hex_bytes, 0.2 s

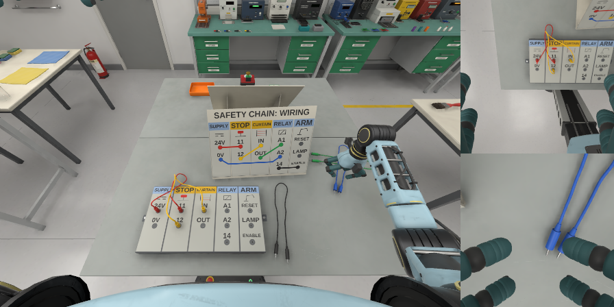R 429 594 347, -1 100 -1, 99 1 -15, 36, tips 19 -26 110, 19 26 110, -19 26 111, -19 -26 110. L -271 56 341, 0 100 0, 100 0 0, 112, tips 19 66 131, 19 -66 131, -19 -66 131, -19 66 131. Base. Head 0 53. Camera 1524, 0 80 60, 100 0 0

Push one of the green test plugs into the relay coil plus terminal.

8A28B98237F28019A2ADF8008008008008008008008008008008008008028047FF800800800000800800800800800800800800800800800800800800800800800
